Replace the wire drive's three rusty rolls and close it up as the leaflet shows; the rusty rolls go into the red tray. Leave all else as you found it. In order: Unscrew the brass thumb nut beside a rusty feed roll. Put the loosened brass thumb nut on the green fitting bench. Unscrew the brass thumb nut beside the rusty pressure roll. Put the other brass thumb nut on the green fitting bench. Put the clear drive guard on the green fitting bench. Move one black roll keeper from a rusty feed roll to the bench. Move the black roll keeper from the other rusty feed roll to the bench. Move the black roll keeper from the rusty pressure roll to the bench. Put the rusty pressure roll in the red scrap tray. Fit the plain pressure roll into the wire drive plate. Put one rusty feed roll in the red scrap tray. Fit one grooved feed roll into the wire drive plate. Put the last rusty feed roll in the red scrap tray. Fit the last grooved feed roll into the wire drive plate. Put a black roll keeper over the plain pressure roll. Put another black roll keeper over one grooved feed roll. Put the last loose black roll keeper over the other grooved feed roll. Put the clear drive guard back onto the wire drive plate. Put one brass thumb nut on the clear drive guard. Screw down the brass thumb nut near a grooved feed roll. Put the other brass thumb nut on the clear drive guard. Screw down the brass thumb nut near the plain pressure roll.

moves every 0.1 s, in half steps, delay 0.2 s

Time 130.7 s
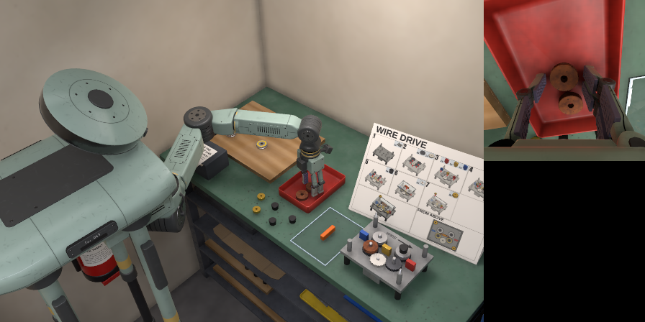C541 R527826583500600500550500414056e438764601

R500478500
R500454500
R497430503
R495422509
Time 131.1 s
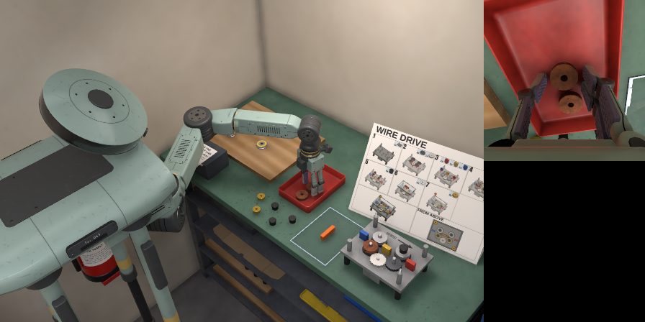C541 R527824583500600500550500414055e438763601

R481424529
R464432551
R449450570
R446466580
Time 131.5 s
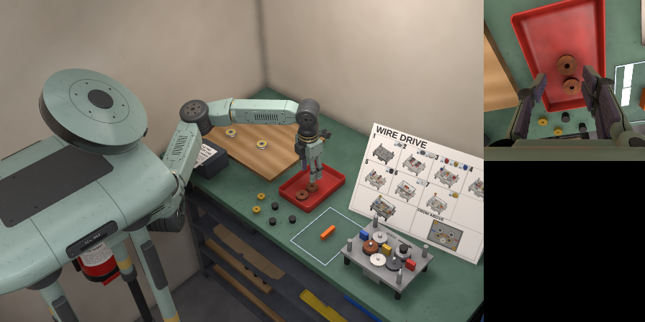C541 R525809586500600500550500414055e436755601

R443480583
R441488582
R440494586
R439502588
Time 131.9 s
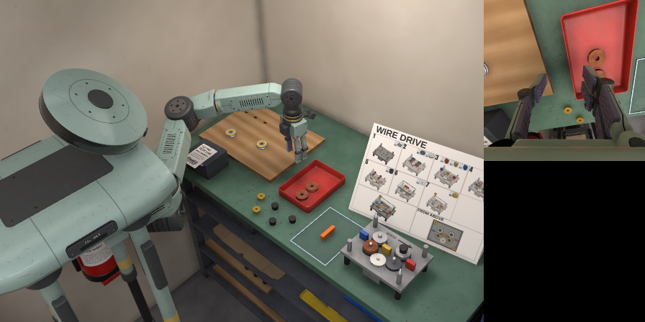C541 R514800602500600499550499414055e424752602

R440508586e455516505
R441514585
R441522585
R444532579
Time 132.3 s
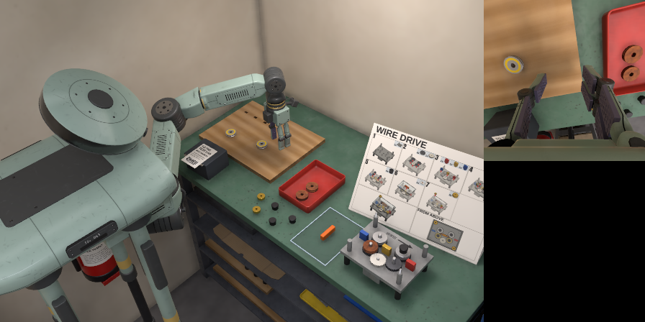C541 R501800620500600499550499414055e413754603

R451544572
R457554561
R473556538
R488544516
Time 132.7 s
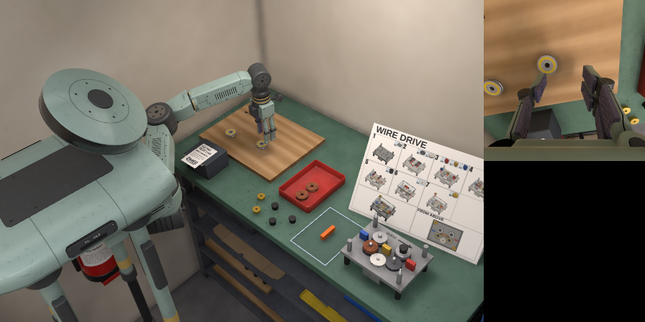C541 R489807637500600499550499414055e406758604

R499526504
hold
hold
hold
